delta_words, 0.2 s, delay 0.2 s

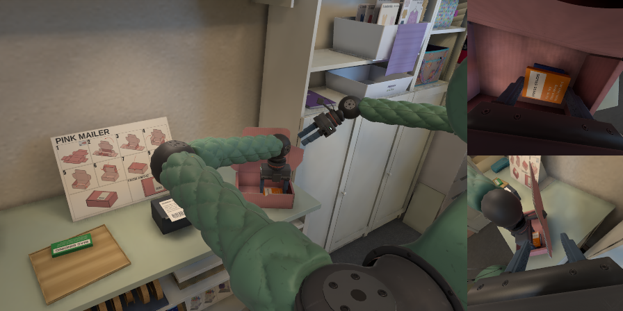R 294 553 1151, -77 64 -3, -1 4 100, 60. L 187 751 1065, 0 100 0, 100 0 1, 79. Base. Camera 782, 2 49 87, 100 -4 0

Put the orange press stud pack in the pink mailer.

R right 0 tipaway 0 L left 2 down 1 near 1 open 10 B500500500
